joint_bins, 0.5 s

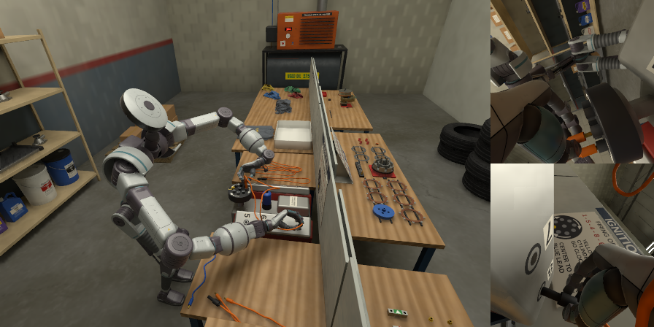R joints 87 38 -89 87 122 28 -98, 930 -69 94, 92 0 -39, 23 81 55, 12, tips 21 42 153, 34 76 155, 8 73 154. L joints 116 57 -119 90 -8 91 -17, 581 199 180, -2 -98 -21, 100 0 -9, 7, tips 20 -43 153, 34 -70 155, 10 -71 154. Torso joints 458. Base. Camera 875 -1160 1148, -18 84 -52, 98 18 -4

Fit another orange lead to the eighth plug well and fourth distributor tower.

126 126 128 127 126 129 128 0 128 128 128 128 128 128 128 128 128 128 128 128 128 128 128 128 0 128 128 128 128 128 128 128 128 128 128 128 128 128
